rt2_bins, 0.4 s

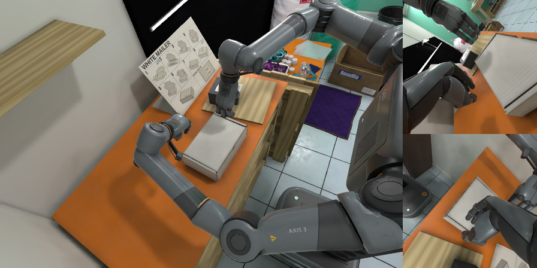R 525 -40 1027, 1 -38 -92, 6 92 -38, 28, tips 17 25 124, 26 69 125, 6 69 125, -15 69 121. L 664 130 999, 30 -17 -94, 12 98 -14, 12, tips 17 -33 124, 25 -61 125, 6 -61 125, -14 -62 121. Camera 290 452 1641, 38 -44 -81, -86 -48 -14

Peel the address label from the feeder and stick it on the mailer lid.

0 131 106 128 111 127 184 181 128 128 128 128 128 128 128 128 128 128 128 128 122 133 130 132 136 130 223 128 128 128 128 128 128 128 128 128 128 128 128
